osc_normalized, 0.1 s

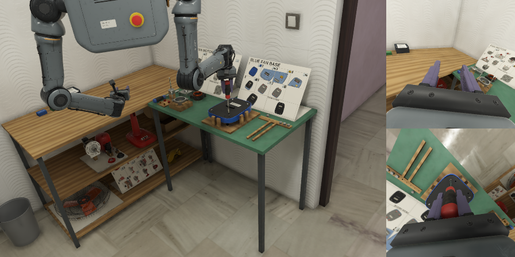R 304 -435 235, 0 0 -100, 1 100 0, 30. L 459 118 272, 99 -8 -6, -8 -100 0, 50. Base. Camera -1214 -107 933, 86 -7 -51, -14 -98 -11

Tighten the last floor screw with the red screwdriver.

[-0.003, -0.001, -0.001, 0.003, 0.004, -0.342, 0.99, 0.000, 0.000, 0.000, 0.000, 0.000, 0.000, -0.06, 0.000, 0.000, 0.000]
